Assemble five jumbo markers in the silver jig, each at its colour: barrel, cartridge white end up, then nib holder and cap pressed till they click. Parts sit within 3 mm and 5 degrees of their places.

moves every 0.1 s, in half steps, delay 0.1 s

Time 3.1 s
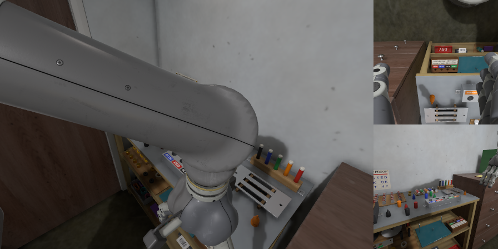C533 R508597295500600500441500581152t500408676i530590678m500590678r470590678e416495283

hold
Ri500503499r500503499
Ri500513494r500513494
Ri500520490r500520490
Ri500528482r500528482
Ri500522485r500522485
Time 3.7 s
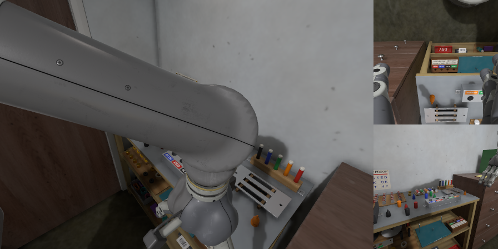C533 R508597295500600500441500581152t500408676i530609669m500590678r470609669e416495283

Ri500515489r500515489
Ri500508494r500508494
hold
Rt500501500m500499500
R500500500500502500500t500509500m500491500
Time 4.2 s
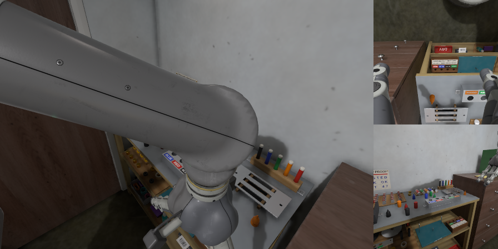C533 R508597295500600500441500581152t500407676i530624658m500590678r470624658e416495283

R500500500500504500500t500512500m500488500
Rt500511500m500489500
Rt500509499m500490499
Rt500508499m500489499
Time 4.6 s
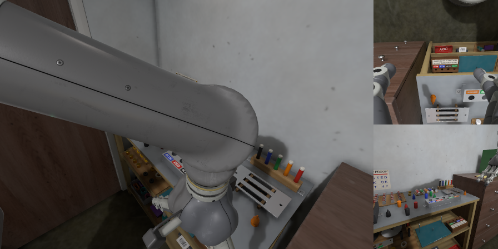C533 R508597295500600500442500582133t500420676i530623658m500576679r470623658e416495283

Rt500507500m500489500
Rt500507500m500488500
Rt500507500m500488500
R500496500t500507500m500488500
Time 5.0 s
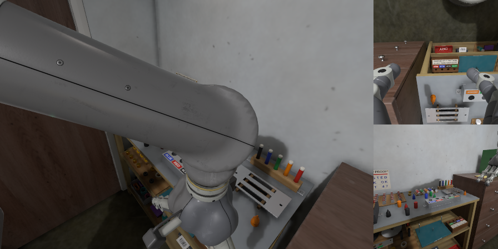C533 R508597295500600500442500582110t500428676i530623658m500562678r470623658e416495283

R500490500t500508500m500488500e500490500
R500480500t500508500m500488500e500480500
R500472500t500509500m500488500e500470500
R500464500t500510500m500488500e500464500
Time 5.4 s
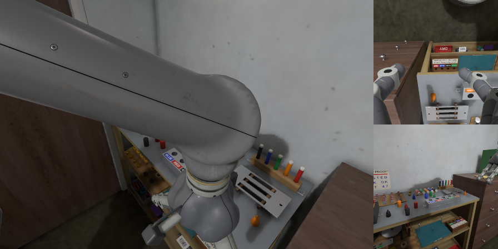C533 R508593295500600500442500582088t500437676i530623658m500548678r470623658e416491283

R500456500t500510500m500488500e500460500
R500450500t500510500m500488500e497458500
R500452500t500509500m500488500e497458500
R498458501t500511500m500488500e500460500
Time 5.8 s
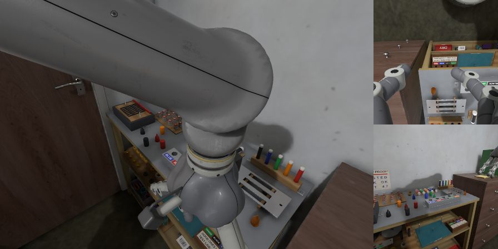C533 R508584295500600500442500582066t500446676i530623658m500536678r470623658e415484283

R498462501t500511500m500495500e500460500
R500462500t500512500m500495500e500460500
R500462500t500512500m500497500e500460500
R500460500t500513499e500460500
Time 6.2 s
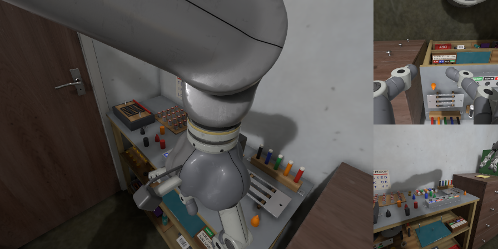C533 R508574295500600500442500582044t500459676i530623658m500526678r470623658e415473283

R500462500t500513499e500460500
R500460500t500505499i500501499m500492498r500501499e500460500
R500462500t500512497i500498502m500480493r500498502e500460500
R500460500t500519493i500494505m500468486r500494505e500460500
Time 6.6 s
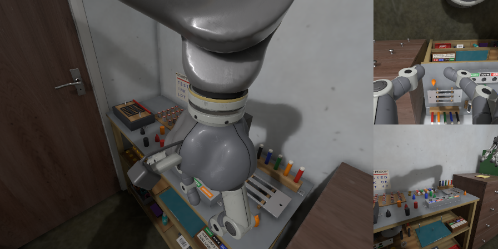C533 R508565295500600500442500582025t500470675i530623659m500518676r470623659e415464283

R499460498t500501500i500502498m500505501r500502498e500460500
R500460500t500498502m500517506e500460500
R500460500t500493504i500505496r500505496e500460500
R500460500i500505496r500505496e500460500
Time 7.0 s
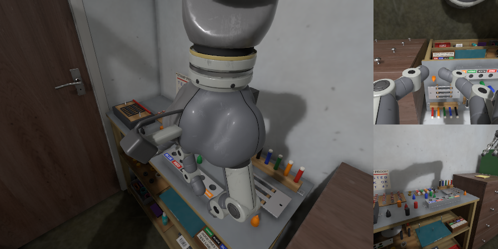C533 R508556295500600500442500582023t500475675i530621660m500521677r470621660e415455283

R500460500i500504496r500504496e500460500
R500460500i500502498r500502498e500460500
R500460500i500502498r500502498e500460500
R500460500i500504497r500504497e500460500
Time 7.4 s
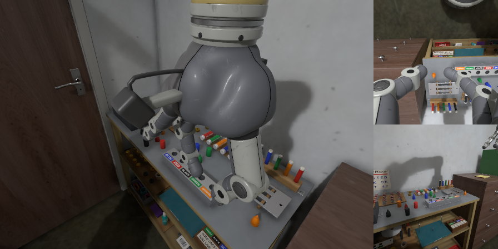C533 R508547295500600500442500582028t500473676i530622659m500524678r470622659e415446283

R500460500e500460500
R500460500i500502498r500502498e500460500
R500466500e500460500
R500474500e503462500
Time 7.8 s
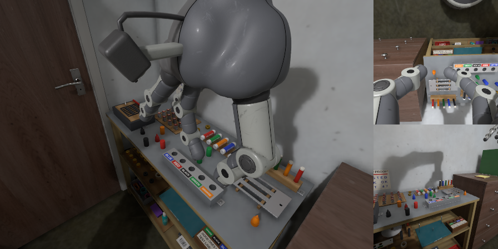C533 R508538295500600500442500582028t500473676i530625657m500524678r470625657e415437283

R498484501e503474500
R500492500
hold
hold
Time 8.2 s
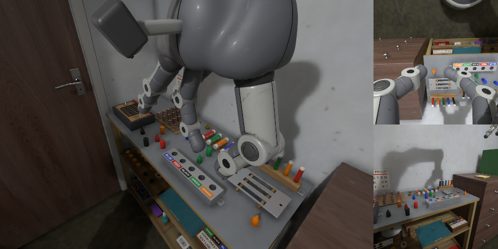C533 R508536295500600500442500582028t500473676i530625657m500524678r470625657e416433283

hold
hold
hold
B506500502
B517500505
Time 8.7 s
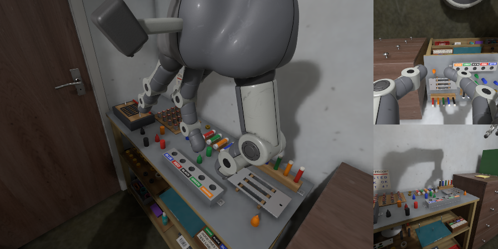C533 R508536296500600500442500582028t500473676i530625657m500524678r470625657e417433284

B531500508
B543500512
B552501515
B557501517
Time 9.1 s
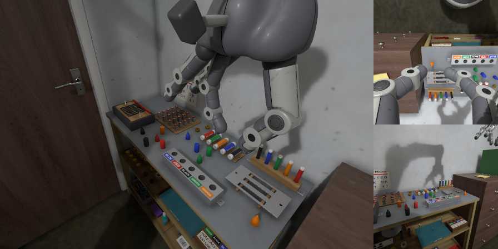C533 R522536312500600500439500580028t500473676i530625657m500524678r470625657e430433297

B559501515
B557501515
B552501514
B544500511
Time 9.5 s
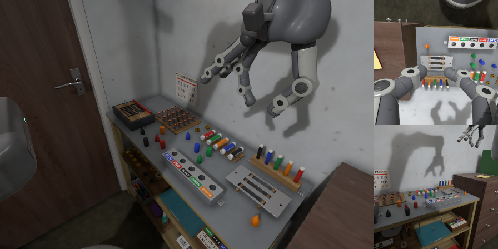C533 R540536335500600500436500577028t500473676i530625657m500524678r470625657e449433315

B532500508
B518500506
hold
R495496496
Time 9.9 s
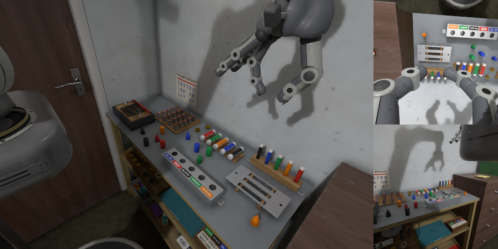C533 R547536344500600500434500576028t500473676i530625657m500524678r470625657e456434323

hold
hold
hold
hold
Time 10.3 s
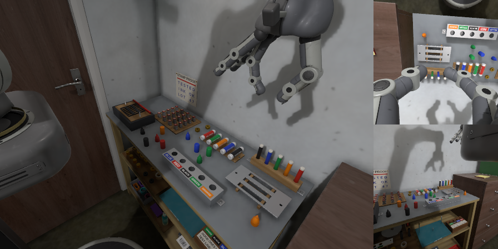C533 R546536344500600500434500576028t500473676i530625657m500524678r470625657e456433322

hold
R490512507
R479528516
R465544526
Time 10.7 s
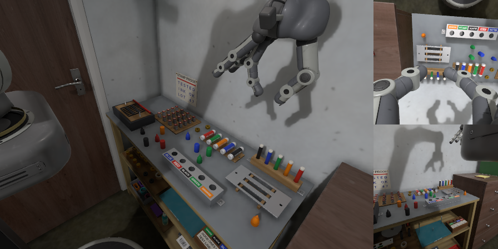C533 R545538345500600500435500576028t500473676i530625657m500524678r470625657e456433322

R455556534
R450566537
R447572540
R446574541
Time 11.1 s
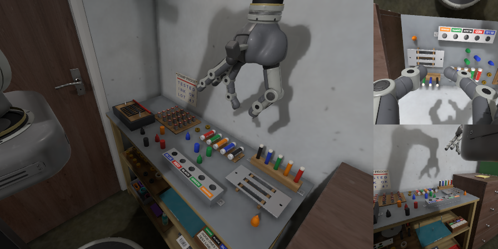C533 R533553353500600500435500576028t500473676i530625657m500524678r470625657e454433325

R444574539
R446574538
R447574540
R447574540
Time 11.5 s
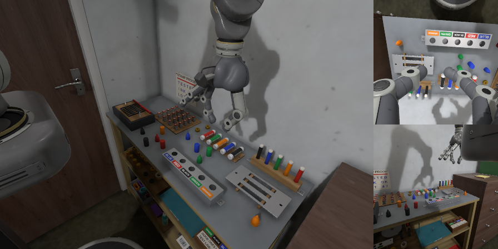C533 R521570362500600500435500576028t500473676i530625657m500524678r470625657e456434330

R446576538
R448576537500502500500
R452578536
R458574531
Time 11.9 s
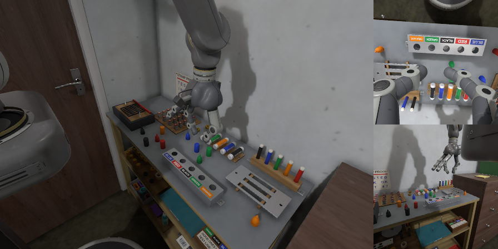C533 R510588370500600499435500576028t500473676i530625657m500524678r470625657e462439337

R465566526
R475550516
R487536510
R497518502
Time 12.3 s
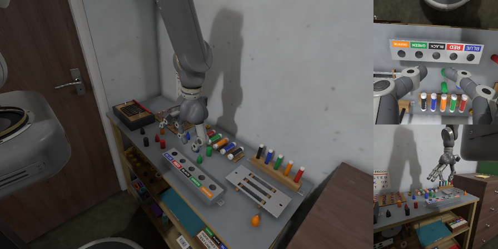C533 R504600375500600499435500576028t500473676i530625657m500524678r470625657e467444344

R500504500
hold
hold
R508500517
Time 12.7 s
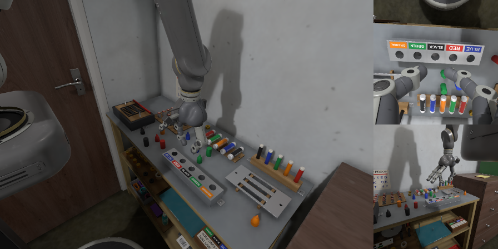C533 R504600375500600500435500576028t500473676i530625657m500524678r470625657e467445344

R516504535
R526510555499500498500
R531516572
R537522585498500497500
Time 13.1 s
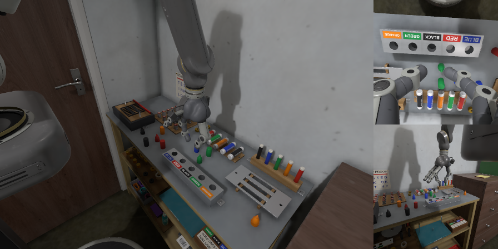C533 R509603386500600499435501576028t500473676i530625657m500524678r470625657e470450351

R540524590498500497500
R541526592498500497500
R542528589498500497500
R540530590498500497500
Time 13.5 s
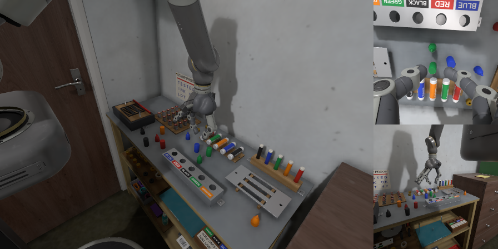C533 R519609406502600496436504576028t500473676i530625657m500524678r470625657e475462365

R540530590499500496500
R540532590499500496500
R539534588498500497500
R541538587
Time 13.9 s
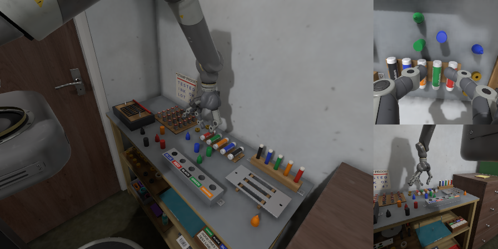C533 R527616427504600494436507576028t500473676i530625657m500524678r470625657e477479377

R538540584499500496500
R534542575
R529542566
R522538543500500497500
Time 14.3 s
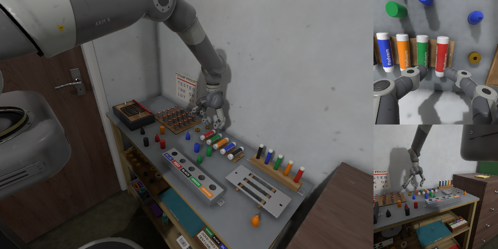C533 R535625444505600493436509577028t500473676i530625657m500524678r470625657e479501386

R512530523
R504516509
hold
hold
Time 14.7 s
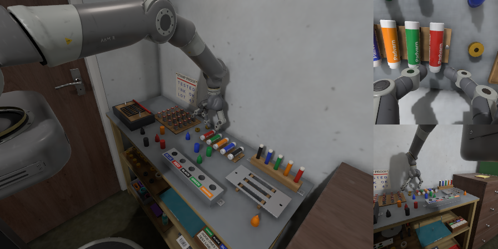C533 R536629447506600493436509576028t500473676i530625657m500524678r470625657e478508388

R502510499
R502522499
R502526499
R503522500
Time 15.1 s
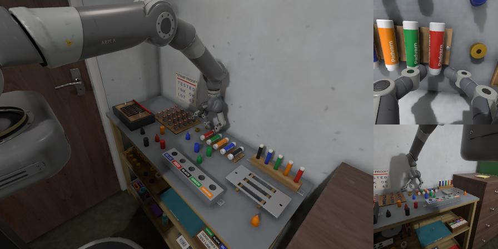C533 R537633447506600493436509576028t500473676i530625657m500524678r470625657e479511388

R502518499
R500514500
hold
hold
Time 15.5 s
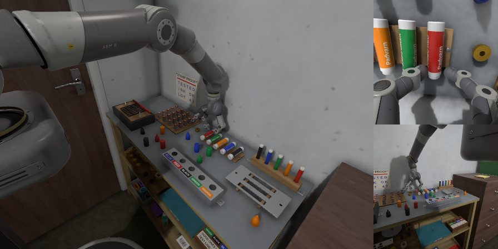C533 R537636447506600493436509576026t500475676i530625657m500524678r470625657e479514388

Rt500498500
hold
Rt500499500m500496500
Rm500495500
Rm500495500
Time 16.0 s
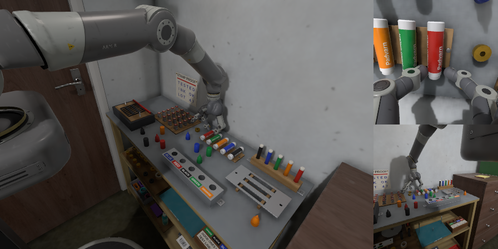C533 R537636447506600493436509576025t500475675i530625657m500523678r470625657e479514388

Rm500495500
Rm500495500
Rm500499500
Rt500506499i500497503m500490496r500497503
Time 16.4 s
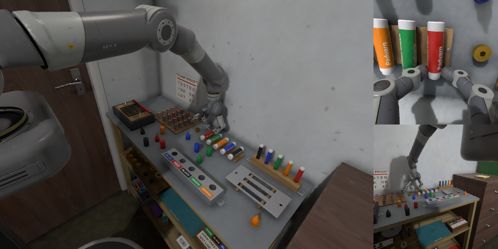C533 R537636447506600493436509576021t500475675i530625657m500519679r470625657e479514388

Rt500513496i500493506m500479491r500493506
R502500499t500518493i500493506m500472486r500493506
R500490500i500492506m500473487r500492506
R499476498502500499500t500518493i500492506m500473487r500492506
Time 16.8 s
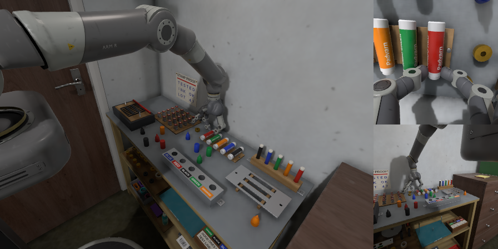C533 R537636447506600493436509576017t500477675i530619662m500517677r470619662e479514388

R496462495507500492500i500492506r500492506
R492452489510498487500i500492505r500492505
R486452481515498484500i500492505r500492505
R480460473517498482500i500492505r500492505
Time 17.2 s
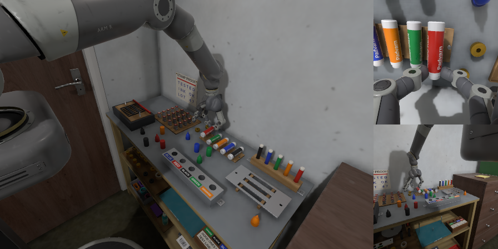C533 R535626444515599501436509577017t500477675i530608670m500517677r470608670e477494386

R478464467517498482500i500492505r500492505e466408488
R474468462518498481500
R468470457522496479500
R464474452522496476500
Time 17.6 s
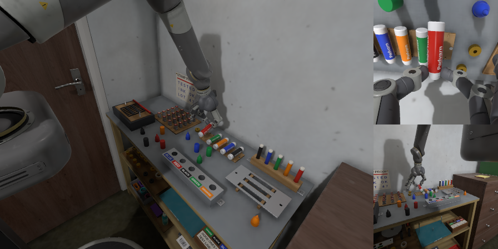C533 R530618436530594516436507577017t500477675i530600674m500517677r470600674e468474383

R464478452524496475500
R465482456525496476500
R466486455522496476500
R470486453524498475500e439508539
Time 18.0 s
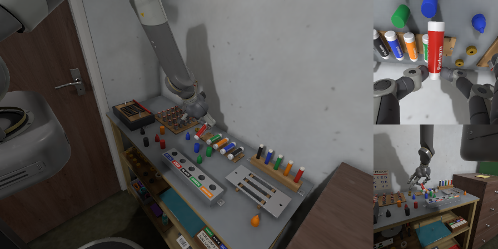C533 R522614426545583534435504576017t500477675i530600674m500517677r470600674e450468390

R471488454524498475500e461518532
R471492454522496473500e480530530
R471496454522496473500
R471496454522496473500
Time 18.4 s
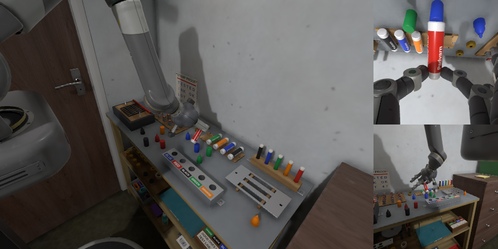C533 R516611416558565549435502576017t500477675i530600674m500517677r470600674e445473396

R469498456522498476500
R469500456522498476500e517578530
R470502457522496476500e504598539
R469504458522496476500e502610539
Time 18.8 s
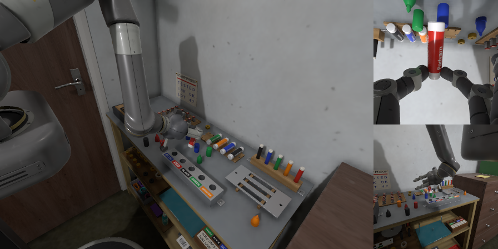C533 R509609407567545559433501575017t500477675i530600674m500517677r470600674e447487402

R470504457522498476500e506616531
R470506457520498477500e507616522
R471508462520496480500e506614515
R474508462518496481500e494616512
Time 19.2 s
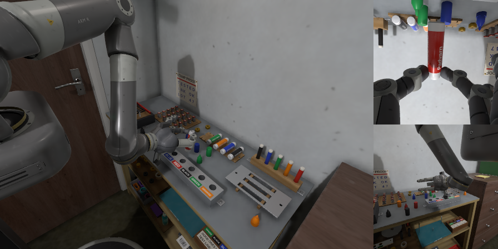C533 R503608397571525566432500573017t500477675i530600674m500517677r470600674e448510408

R475512464517498482500
R474514465515498484500e418628521
R476516465515498484500e371642522
R477516472515498484500e379628506
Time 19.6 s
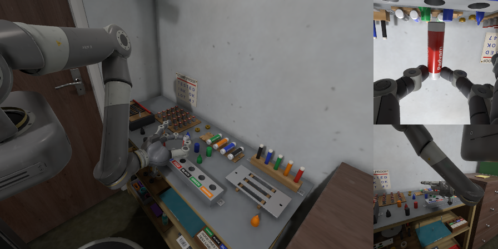C533 R497610390571509570430500572017t500477675i530600675m500517677r470600675e432536412

R484520475512502486500e400604490
R494516482507502492500e434564489
Re476522495
R500504500502502499500
